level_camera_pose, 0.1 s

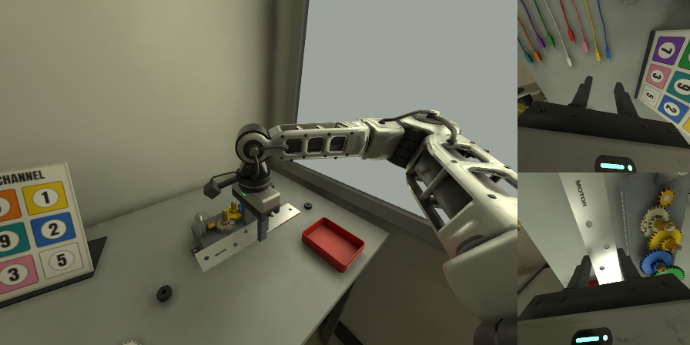R -10 308 301, 0 100 1, -61 0 79, 47. L -479 231 56, -1 100 -1, -24 0 97, 40. Base. Camera 413, 0 47 88, 100 0 0
R498577325500600501439500579047 L380558264499600499476500597040 B500500500

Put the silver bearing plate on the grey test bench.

R502582314500600500439500579037
